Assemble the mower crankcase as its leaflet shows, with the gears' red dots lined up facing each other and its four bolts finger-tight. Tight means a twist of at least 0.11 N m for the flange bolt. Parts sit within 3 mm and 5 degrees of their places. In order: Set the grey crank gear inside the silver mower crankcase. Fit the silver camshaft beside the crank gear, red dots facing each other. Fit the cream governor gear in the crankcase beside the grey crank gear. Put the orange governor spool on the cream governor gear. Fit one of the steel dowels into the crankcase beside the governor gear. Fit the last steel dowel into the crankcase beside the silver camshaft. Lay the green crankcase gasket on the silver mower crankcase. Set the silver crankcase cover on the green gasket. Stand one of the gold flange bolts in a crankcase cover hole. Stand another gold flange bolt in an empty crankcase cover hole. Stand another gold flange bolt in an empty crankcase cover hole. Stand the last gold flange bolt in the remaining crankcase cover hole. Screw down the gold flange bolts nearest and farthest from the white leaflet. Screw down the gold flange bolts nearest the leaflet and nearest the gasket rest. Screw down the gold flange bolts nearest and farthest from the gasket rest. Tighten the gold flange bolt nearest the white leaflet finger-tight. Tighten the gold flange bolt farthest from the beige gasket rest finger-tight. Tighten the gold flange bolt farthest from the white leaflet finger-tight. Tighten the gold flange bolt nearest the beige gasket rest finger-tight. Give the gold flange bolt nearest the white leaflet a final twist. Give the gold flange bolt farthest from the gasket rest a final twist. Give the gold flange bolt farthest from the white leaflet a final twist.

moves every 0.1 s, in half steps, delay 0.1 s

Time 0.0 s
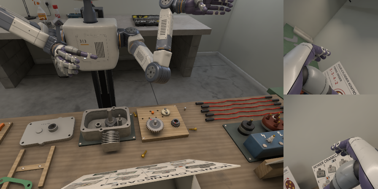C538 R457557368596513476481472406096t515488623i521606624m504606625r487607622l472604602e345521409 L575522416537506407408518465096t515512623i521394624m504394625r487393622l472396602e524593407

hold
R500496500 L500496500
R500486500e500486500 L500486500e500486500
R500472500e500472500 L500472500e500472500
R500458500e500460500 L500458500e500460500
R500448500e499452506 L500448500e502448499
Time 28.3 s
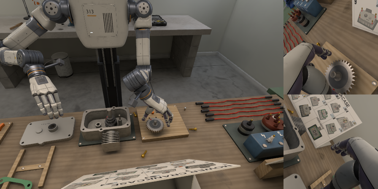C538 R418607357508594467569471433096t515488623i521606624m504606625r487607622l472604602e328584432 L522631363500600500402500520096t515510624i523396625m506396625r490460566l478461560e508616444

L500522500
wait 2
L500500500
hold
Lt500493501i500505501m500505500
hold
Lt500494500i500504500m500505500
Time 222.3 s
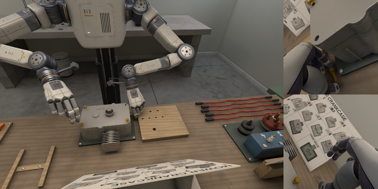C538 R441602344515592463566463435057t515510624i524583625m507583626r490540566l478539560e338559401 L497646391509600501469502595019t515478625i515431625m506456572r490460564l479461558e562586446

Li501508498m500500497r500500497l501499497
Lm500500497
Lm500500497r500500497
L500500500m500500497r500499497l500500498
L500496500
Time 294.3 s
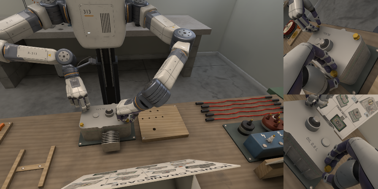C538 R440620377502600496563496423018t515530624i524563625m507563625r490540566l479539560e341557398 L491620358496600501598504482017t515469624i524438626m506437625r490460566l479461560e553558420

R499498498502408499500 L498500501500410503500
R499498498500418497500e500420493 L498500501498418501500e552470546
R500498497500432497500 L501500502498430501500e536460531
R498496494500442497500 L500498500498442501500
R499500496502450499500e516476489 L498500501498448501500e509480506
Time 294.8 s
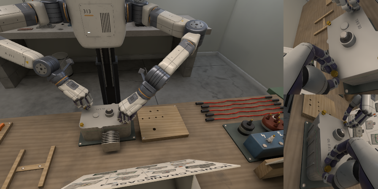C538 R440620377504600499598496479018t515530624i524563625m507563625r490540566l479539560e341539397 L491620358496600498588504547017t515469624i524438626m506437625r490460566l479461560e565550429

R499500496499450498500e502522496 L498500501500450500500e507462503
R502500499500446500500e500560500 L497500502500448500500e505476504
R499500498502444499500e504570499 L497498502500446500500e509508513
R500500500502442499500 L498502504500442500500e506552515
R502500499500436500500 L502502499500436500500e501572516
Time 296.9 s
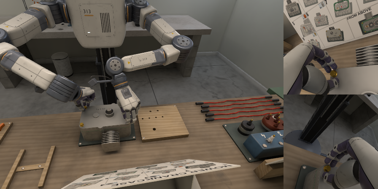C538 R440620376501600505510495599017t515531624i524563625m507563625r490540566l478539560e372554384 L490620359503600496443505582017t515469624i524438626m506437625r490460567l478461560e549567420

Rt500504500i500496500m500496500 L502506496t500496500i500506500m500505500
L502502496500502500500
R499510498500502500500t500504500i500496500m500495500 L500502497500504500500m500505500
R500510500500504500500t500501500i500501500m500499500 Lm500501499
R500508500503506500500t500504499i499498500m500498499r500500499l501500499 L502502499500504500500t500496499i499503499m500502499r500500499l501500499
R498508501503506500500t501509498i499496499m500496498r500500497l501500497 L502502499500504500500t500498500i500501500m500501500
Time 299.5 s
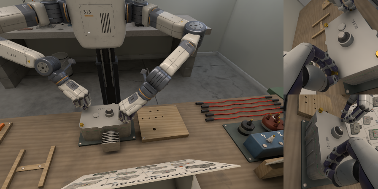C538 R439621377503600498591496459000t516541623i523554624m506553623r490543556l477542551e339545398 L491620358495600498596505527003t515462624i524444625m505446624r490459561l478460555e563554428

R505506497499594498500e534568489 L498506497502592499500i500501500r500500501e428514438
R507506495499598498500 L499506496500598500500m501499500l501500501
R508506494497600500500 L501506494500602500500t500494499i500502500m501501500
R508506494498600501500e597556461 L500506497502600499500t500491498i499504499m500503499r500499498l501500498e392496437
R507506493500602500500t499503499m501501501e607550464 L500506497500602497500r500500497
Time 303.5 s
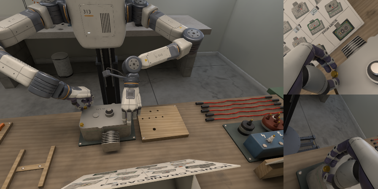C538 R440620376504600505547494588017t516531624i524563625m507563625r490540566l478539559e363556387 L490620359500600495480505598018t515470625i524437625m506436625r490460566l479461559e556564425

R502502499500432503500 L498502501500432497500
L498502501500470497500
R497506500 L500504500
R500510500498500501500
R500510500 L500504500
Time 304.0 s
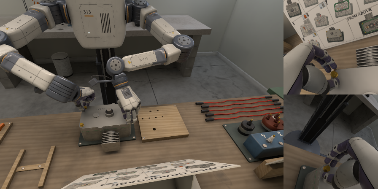C538 R440620376501600506510494599017t515531624i524563625m507563625r490540566l478539559e372556384 L490620358502600495443505582018t515470625i524437625m506436625r490460566l478461559e549566419

L500504500502500499500
hold
hold
R500510500t499505500i500496500m500496500 L500508497t500494500i500504500m500504500
Ri500495500 L500512497500502500500i500505500
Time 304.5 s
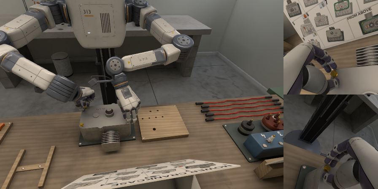C538 R440620376501600505510495599016t515531624i524562625m507562625r490540566l478539559e372556384 L490620359503600496443505582017t515469625i524437625m506437625r490460566l478461559e549566419

R500510500501502502500t500505500i500495500m500496500 L502512499500504500500i500505500m500504500
R500510500501504502500i500499500m500499500 Lt500498499i500501500m501500500
Rt501507498i499497499m499497499r500501498l501500498 L503512498502504499500t500494498i500502499m500502499r500500499
R499510498502506499500t501508497i499496498m499496498r500500497 L503512498502504499500t501491497i499504498m500504498r500500497l501500497
R499510498502508499500i499496499l501501497 L502510499502508499500i499504499
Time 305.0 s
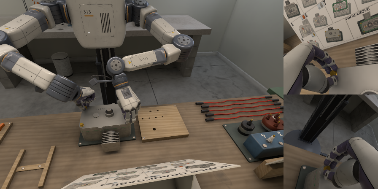C538 R440620376501600505513495599004t515538623i523557625m506557624r490540564l479539558e371556384 L490621359502600496446505584004t515461623i524442625m506441624r490460565l478461559e550566420

R500508500502510499500r500500497 L503508498499510498500m500503499r500500497
R501508502501516502500r500500497l501500498e490498502 L503508498500518500500r500500497l501499498
R501508502501530502500r500500497l500500498e473496507 L504508495500530500500t500496499r500500497l501499498
R500508500500556500500t500505499r500500497l500500498e445500516 L505508497502556499500r500500497l500500498e541478527
R498508501500582500500r500500497l500500498e419506527 L505508497502582499500r500500497l500500498e560468544
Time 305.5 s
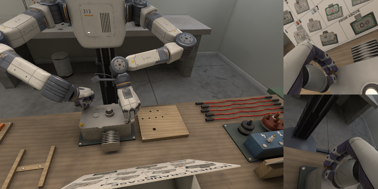C538 R440621376502600504535495593002t516539623i523555625m505556623r491540560l479540555e365556386 L490621359502600495467505594000t516459623i523444625m506444624r490460560l479460555e555564423

R498508501500596500500t500498501i500501500m501502501r499500506l500499505e408502535 L505508497500596500500t499503501i500499500m500498501r500500506l500501505e563464551
R500508503502600499500t500502500i500499500m501500501r499501505l501499504e408496540 L505510497500600500500t500499500i500501500m500499501r500500505l501501504e555462547
R501508502502592499500t501504499i500498499m501499500r499502501l501501500e422488538 L505510497500592500500t500496499i500502499m500501500r500499501l501500500
R500508500502584499500r500500497l501501497 L503510498501584502500i499503499r500500497e522452514
R500510500500576500500i499497499m500498499r500500497 L502510496501576502500r500500497e507454500
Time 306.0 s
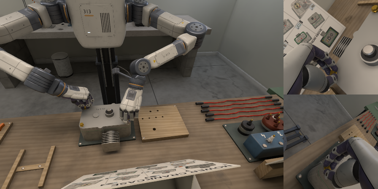C538 R439621376504600502592495540002t515539623i524554624m506557624r490541562l479540556e345553395 L491621359499600496545504589000t516459623i524444624m505443624r490460562l479461556e566553432

R501508502500568500500i499499500r500500497l500500498 L504510495501568502500r500500497l501499498e501460494
R503508500499562498500i499498500l500501498e475466513 L503508493498562501500l500499498
R502508499500560497500r500501497l500501498e486466508 L503508490498558501500r500500497l500499498
R502508499502558499500l501501498e493468500 L499508491501558502500r499499497l500499498e488540494
R502508499502556499500r500501498l500501498 L497508492501556502500l500499498e487556495
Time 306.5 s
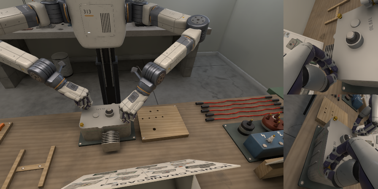C538 R439621377505600499599495491001t516539623i523553624m506556624r490541558l478541553e339546398 L492621359497600497582505558000t517458622i524445624m505445624r491460559l478459553e566548431

R502508499500554500500 L495510493501556502500e479554488
R502508499500560500500r499501499 L495510493500562500500r500499499
R502508499500572500500r499501499 L494508495500574500500r500498499
R502508499499584498500 L494508495500586500500
R503506498499594498500t500504499m500498500r500501499e537566486 L492510496501594502500
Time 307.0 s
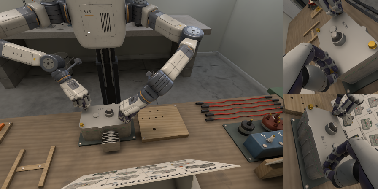C538 R440621377503600497575495435000t516539623i523553624m506556624r490542556l477542551e338555400 L492621358495600499600505498000t517458622i524445624m505445624r490458556l478458551e557560424

R502506496499600498500 L492510496502598499500
R504506495500602500500 L493508497502600499500e399498432
R502506496500600500500 L493508500502602499500e391486435
R502506496498602501500t500505499 L491510501502602499500e387480440
R500506497500592503500 L494508502502592499500
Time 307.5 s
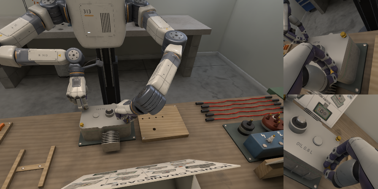C538 R440621377501600495499495400001t515538623i523553624m506555624r490543556l477542551e357569393 L491621357496600503564505423000t517459623i524445624m505445624r490457556l478458551e533558408

R502506499500558503500 L495508503502560499500
R500506497500524503500
Rt502504499i499500500r500500501
Rt502502499i500501500r500499502l501499501
Rt502501500i500502500m501500500r500499503l502499502
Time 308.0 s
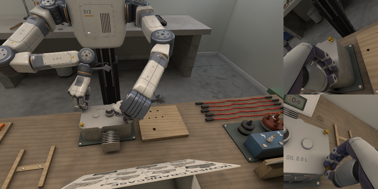C538 R440621377498600494473494404002t514538624i523555625m506555624r490543557l477542551e366574391 L491620357497600504542505409000t518459623i524445624m505445623r490457556l477458551e525557404

Rm501501500r500499503l502499503 L497508502
R500502497t501499501i500503501m500503501r500499504l501499504 L498506504t498501500i500498500m501497501r500501503l501501502
R500500497502500499500t501496500i500506501m500506501r500499505l501499505 L498502504t498507501i500494501m501494501r500501506l501501504
R500496497t501494500i500507501m500506501r500499506l500499505 L500500503t497509501i500493501m501492501r499500507l501502507
R499496498500498500500e498490497 L498496501500498500500m501494502r500501506l501502506
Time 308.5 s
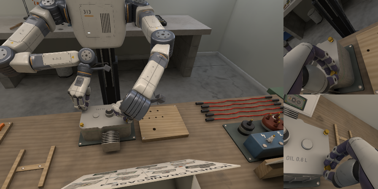C538 R440621377499600495473495404012t515534624i524560625m506561625r490541564l478539558e366574391 L491620358497600504541505409011t516465624i524440625m506440624r490458561l478460555e525557405

R500496500500492500500l500500502 L500496500500492500500r500500502l500500502
R500498500500474500500m500501500 L500498500500474500500r500502503l501500502
R499500498500442500500 L501502502500442500500r500501501
R497500500500414500500e408450523 L504502502500412500500e596506540
R496500501500400500500 L504498502500398500500r500500501
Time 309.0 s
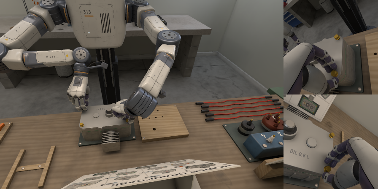C538 R440620377500600495509495401017t515531624i524563626m506563625r490540566l478539560e355567393 L491620358497600503571505430016t515469624i524438625m507437626r490460565l479461560e536558409

R497498502500396500500 L502498503500396500500
R497500502500394497500e416440537 L501500504500396503500e601502571
R499498498500400497500 L500500503500400503500
R498498497500410497500 L501498502498410501500
R498498497500420497500e489432498 L498498501498420501500e553480548
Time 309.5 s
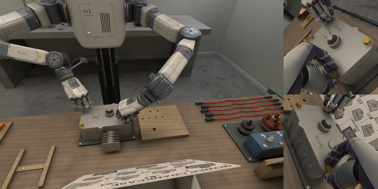C538 R440620377503600497582496443017t515531624i524563626m506563625r490541566l478539560e338553400 L491620358496600500600504509016t515469624i524437625m507437626r490460566l479461560e559557425

R498500497500430497500 L500498500498430501500e540460533
R499498496500438497500 L500500500498438501500
R499500496502444499500 L500500500498444501500
R500498493500448500500e513502491 L498500501500446500500
R502500496500446500500e506548498 L498500504500446500500
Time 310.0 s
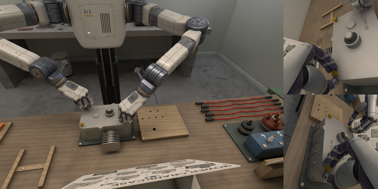C538 R440620377505600499599495489017t515531624i524563626m506563625r490541566l478539560e340541397 L491620358496600497583505556016t515469624i524437625m507437626r490460566l479461560e565550430

R500500500500444500500e506568501 L497500502500446500500e506508508
R498500501502442499500 L497502502501444502500e511548519
R500500500502440499500 L500504500500440500500e507574520
R503500498500426500500 L502500499500426500500e490574507
R503502498500410500500 L500500497499410498500
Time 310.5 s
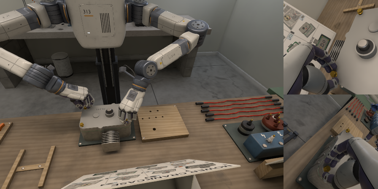C538 R440620376505600502589495545017t515531624i524563626m506563625r490541566l478539560e346553394 L491620359498600496540504592016t515469624i524437625m507437626r490460566l479461560e566557433

R502502496500402500500 L498500497497400500500
R500502497500398500500 L495498496497396500500e444536451
R500502497498396501500e598500463 L496500498500394500500
R503500498498400501500 L497500500502400499500e422518437
R502500499500432503500 L498504501500432497500
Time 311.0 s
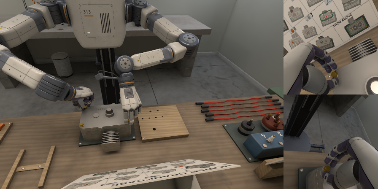C538 R440620376503600505523494597017t515531624i524563626m506563625r490540566l478539560e368555385 L490620358501600495454505589016t515469624i524437625m507437626r490460566l479461560e553567422

R500502500500470503500
R497506500 L500508500
R500510500 L498510501502500499500
hold
R499510498 L502510499
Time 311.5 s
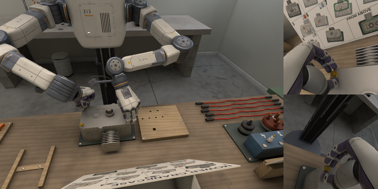C538 R440620376501600505510495599017t515531624i524563626m506563625r490540566l478539560e372555384 L490620359503600495443505582016t515468624i524437625m507437626r490460567l479461560e549568420

hold
hold
L502510499
hold
Rt500504501i500494500m500495500 Lt501497501i500505500m500506500
hold
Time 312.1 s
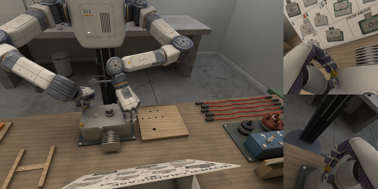C538 R440620376501600505510495599017t515531624i524563626m506563625r490540566l478539560e372555384 L490620359502600496444505582016t515469624i524438625m507437626r490460567l479461560e549568420

R502512499503502500500t500504500m500495500 Li500505500
Rt500503499i500497499m500498499 L500512497502502499500t500499500i500501500m500502499
R499512498502504499500t501507498i499496499m500496499r500500498l501500498 L500512497502504499500t500495498i499503499m500504498r500500498l500500499
R499512498500504500500t501509498i499495498m500496498r500500497 Lt501491497i499505498m500505497r500500497l500500497
R499510498500506500500l501501497 L500510497500506500500m500505498r500500497l501500497
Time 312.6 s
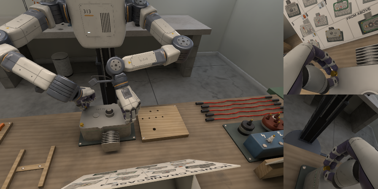C538 R440620376501600505512495599004t515537623i524556625m506557625r490540565l478539559e371555384 L490620359503600496445505583007t515465624i524442625m506443625r490460566l479461559e549568420

R500510500503506500500r500500497 L499510498500508500500r500500497
R500510500503510500500r500500497l501500498 L500508497500512500500r500500497l501499497
R500510503501518502500i499498500l500500498 L500508497500518500500r500500497
R498512501500530500500t500502499r500500497l500500498 L502508496502530499500i499501500m500501500r500500497
R497516500500556500500l500500498e445504516 L502508496502556499500r500500497l500500498e544476528
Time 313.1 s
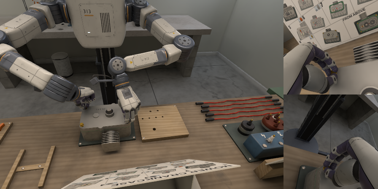C538 R440620376501600505522495597000t516542622i523553624m506554624r491540561l479540555e368556385 L490621359502600495454505589000t516460622i524445624m506447623r490460561l479460555e552567422

R497516500500582500500r499501498l500501498e422502525 L505508497500582500500t499498500l500500498e560466544
R497516500501598502500t500499501m500500501l500501498e409500534 L505508497500596500500r500499498e566462552
R497516500502600499500t500501501m500499500e411500540 L505508497500598500500l500499498e553464544
R499516498502594499500t501502500i500501500r500501499e420494539 L504508492500592500500m500499500r499499498e536462531
R498516497502584499500t501501500l501500499e436488535 L503508493500584500500t500498500r499499499e521454512
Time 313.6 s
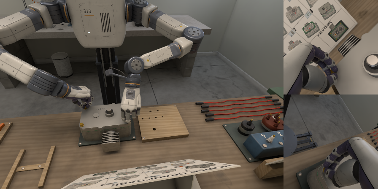C538 R440620377504600502581495558000t515542623i523553624m506555624r490541558l478541553e348554393 L491621360499600496524504597000t516459622i523446624m506448624r491459558l478459552e566557432

R496516498502576499500t501499500i500502500m500500501r500501500l501500500e452484526 L500508493500576500500r499499499l500499499e506450498
R497516500500570500500t501497501r500500501l501499501e467470519 L501508494497570500500i500502500r500498499
R497516500500564500500i500502501m500501501r500499502l501499502e475464513 L501508492497564500500
R498516501502560499500r500499503l501499503e489462505 L501508492498560501500
R498516501502560499500m500500499 L501508492500558500500t500498500
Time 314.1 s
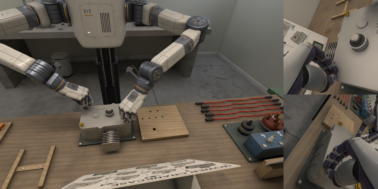C538 R440620377505600499600495501000t515542622i524556625m506556625r490541559l478540554e340545398 L491621359497600497576504565000t517459622i524447624m505447624r490457556l477458551e566549431

R500516500503556500500 L497508492500558500500e482528485
R498516501503554500500 L497508492498556501500e479526481
R498516501503562500500t501500501i500498499m500498500 L495508493498564501500t499499500i499500500m500499500l501500501
R498518501502576499500t501503499i499497498m500497499r500501498l501501498 L495508493498576501500t499501500i499499500r499501502l501501502
R503516500502586499500t500505499r500500497 L495508493498586501500t499502501m501497501r500501503
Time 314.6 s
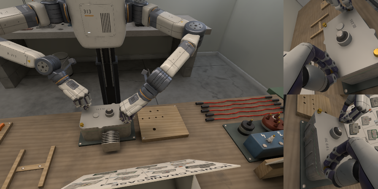C538 R440620377504600497587495451002t516540623i524556625m506557625r490541561l478540556e338552400 L492621359495600499598505519000t516459623i524446624m505447624r490457556l477458551e560556425

R503514498499594498500r500500497e540566484 L495508493498594501500r500501504l501501503e424516441
R506512498499600498500t500502500i500499500r499501498l500500498e565562471 L497508495500598500500t500497499i500502500m501500500e410506434
R505512497500602500500t501503499i500496500m501496499e585560465 L498508497502602499500t500495498r500500499l501500500e397500433
R505510497500602500500r500501499l500501498e598560466 L498508497502602499500m500504499e390498438
R505508497500602500500t501504499i499499500m500499500r500501498e606558470 L498508497500602497500t500496499m500501499l501500498e386496446
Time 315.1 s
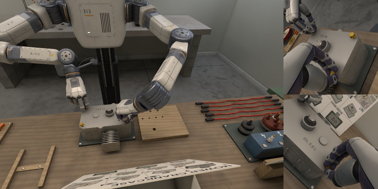C538 R440621377501600495523495403000t515539623i524554624m506554624r490542558l478541553e353566394 L491621358495600502580505441000t516461623i524445625m506446624r490458559l478459554e538557410

R505508497500590500500t501502500i499501500m500502500r500500499 L496510498500590497500i499502499m500501499r499499499e400496458
R504508495501556502500t500501500r500500501l501499501 L497510500503556498500t499496499i499502499r499499498l500499499
Rt501500500i499501500m501503501r500499503l501499502 L500508503503522498500l500499499
Rm501503501r500499503l501499503
Rt501500500i500501500r500499503l501499503 L501510504
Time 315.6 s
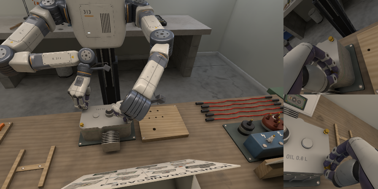C538 R440621377498600495473495404003t514537624i524556625m505554624r490542559l478541553e366573391 L491620357497600504542505409000t516460623i524446625m506448623r490457557l477458552e524556404

R502508499500500500500t501503500i500499500m501501501 Ll501500499
R502506499i500498500m500499500r500500502 L501508504t500496499m500500501l501500500
R502504499t501500500i500501501m500502501r499500503l501500502 L502504503t501501500i499498500m501496501r500501503l501501503
R502500499t501496500i500505500m500505500r499499504l501499503 L502502503t500507501i500494500m501491502r500501505l501501504
R500498497t501494500i500507500m501507500r500499504l500499504 L502500503t500508502i500492501m501489502r500501505l502503506
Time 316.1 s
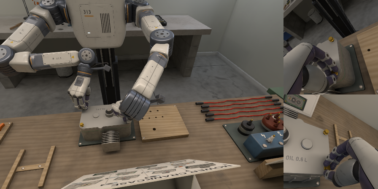C538 R440621377498600495473494404005t515536624i524556625m506557625r490541563l479540557e366573391 L490620357497600504541505409001t515462623i524444625m506447623r490458558l478459553e524556404

R500496497500498500500i500506500 L504498502499498498500t500506501i499494501m500491502r500501506l501502506
R502496499500492500500 L503496500499492498500m500495501r500501505l501501504
R501498502500472500500 L502496499500470500500r500500502
R498500501502438499500 L500500500500436500500r500500502
R496500501502410499500e402448525 L502502503500410500500r500500501e599506543
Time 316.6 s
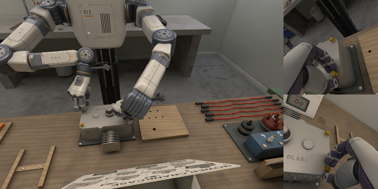C538 R441620377498600495481495402017t515531624i524563625m507563625r490540566l478539560e364572391 L491620358497600504549505413017t515469624i523437626m506437625r490460565l479461560e527556405

R496500501499398498500 L502500503500398500500
R497500500499394498500e403440539 L502498503500394500500
R498500501502394499500 L502500503498394501500
R497498500500400497500 L502500503500402503500e588490570
R497498500500412497500 L500500503500412503500
